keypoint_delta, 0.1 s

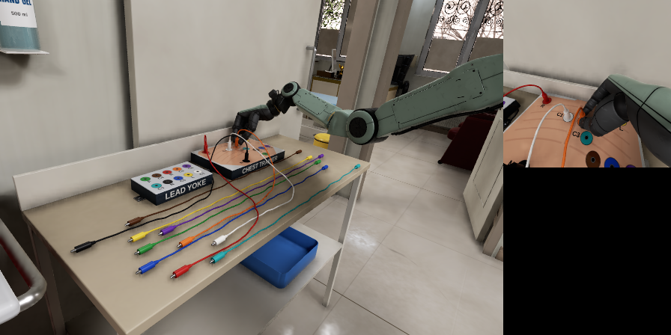R -17 358 1085, -35 82 -45, -77 1 64, 0, tips 18 42 148, 23 66 150, 8 54 76, -13 51 68. Base. Camera 424, 4 40 92, 100 -9 0

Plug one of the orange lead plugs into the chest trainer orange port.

R499500500504500497497500502t500502500i500498500m500500501r500500500 B500500500
